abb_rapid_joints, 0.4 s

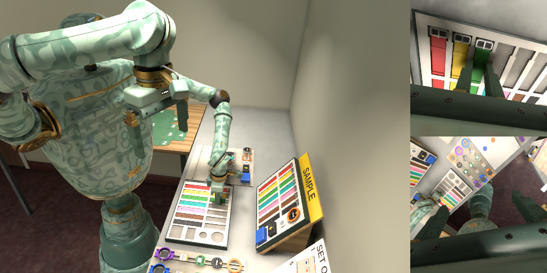R joints 142 22 -117 73 -89 122 -173, 463 -158 583, 3 0 -100, -10 -99 0, 110. L joints 64 43 -102 99 83 -76 110, 382 216 33, 0 0 -100, 41 -91 0, 21. Torso joints 472. Base. Camera 790 -491 885, -46 70 -55, 83 55 -1
T_ROB_R: MoveAbsJ [141.9,22.2,-117.1,72.9,-89.1,121.9,-172.8], vmax, fine, tool0;
T_ROB_R: g_MoveTo 110.0;
T_ROB_L: MoveAbsJ [63.8,42.9,-101.7,98.7,83.3,-75.5,109.7], vmax, fine, tool0;
T_ROB_L: g_MoveTo 20.8;
Set_torso [472.1];
Set_base [0.0,0.0,0.0];

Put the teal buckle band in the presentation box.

T_ROB_L: MoveAbsJ [64.2,43.2,-101.7,99.3,83.7,-76.0,109.9], vmax, fine, tool0;
T_ROB_L: g_MoveTo 35.8;
